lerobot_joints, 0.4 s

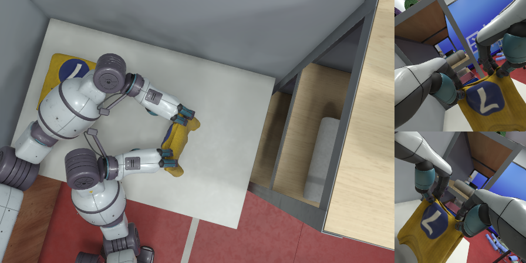R joints 56 -15 -20 117 -85 -115 36, 637 -174 1038, 11 -42 -90, 22 -87 43, 2, tips 23 48 152, 33 70 154, 6 72 154. L joints 91 9 -45 74 100 -76 -49, 761 -191 1039, -12 -43 -90, 14 89 -44, 3, tips 22 -49 152, 28 -73 154, 5 -72 154. Torso joints 421. Base. Camera 649 -268 2134, 8 1 -100, 21 -98 0
{"right_j1.pos": 56.4, "right_j2.pos": -15.2, "right_j3.pos": -19.8, "right_j4.pos": 117.3, "right_j5.pos": -84.9, "right_j6.pos": -115.4, "right_j7.pos": 35.7, "right_grip.pos": 2, "right_thumb_x.pos": 23.1, "right_thumb_y.pos": 48.3, "right_thumb_z.pos": 151.9, "right_index_x.pos": 32.6, "right_index_y.pos": 70.0, "right_index_z.pos": 154.3, "right_middle_x.pos": 6.2, "right_middle_y.pos": 72.1, "right_middle_z.pos": 154.1, "left_j1.pos": 90.7, "left_j2.pos": 9.4, "left_j3.pos": -44.9, "left_j4.pos": 73.8, "left_j5.pos": 99.8, "left_j6.pos": -76.3, "left_j7.pos": -49.3, "left_grip.pos": 2, "left_thumb_x.pos": 21.8, "left_thumb_y.pos": -49.2, "left_thumb_z.pos": 151.7, "left_index_x.pos": 27.6, "left_index_y.pos": -72.5, "left_index_z.pos": 154.5, "left_middle_x.pos": 5.1, "left_middle_y.pos": -72.0, "left_middle_z.pos": 154.3, "t1.pos": 420.9, "forward.pos": 0.0, "left.pos": 0.0, "turn_left.pos": 0.0}

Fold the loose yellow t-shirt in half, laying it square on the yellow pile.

{"right_j1.pos": 56.1, "right_j2.pos": -12.9, "right_j3.pos": -21.7, "right_j4.pos": 121.0, "right_j5.pos": -79.5, "right_j6.pos": -115.0, "right_j7.pos": 32.4, "right_grip.pos": 0, "right_thumb_x.pos": 25.5, "right_thumb_y.pos": 77.9, "right_thumb_z.pos": 138.6, "right_index_x.pos": 29.3, "right_index_y.pos": 48.7, "right_index_z.pos": 144.7, "right_middle_x.pos": 6.7, "right_middle_y.pos": 60.7, "right_middle_z.pos": 148.7, "left_j1.pos": 89.3, "left_j2.pos": 13.0, "left_j3.pos": -44.6, "left_j4.pos": 80.6, "left_j5.pos": 96.1, "left_j6.pos": -71.7, "left_j7.pos": -42.6, "left_grip.pos": 0, "left_thumb_x.pos": 25.8, "left_thumb_y.pos": -79.4, "left_thumb_z.pos": 137.9, "left_index_x.pos": 28.7, "left_index_y.pos": -49.9, "left_index_z.pos": 145.1, "left_middle_x.pos": 6.0, "left_middle_y.pos": -61.4, "left_middle_z.pos": 149.5, "t1.pos": 420.5, "forward.pos": 0.0, "left.pos": 0.0, "turn_left.pos": 0.0}
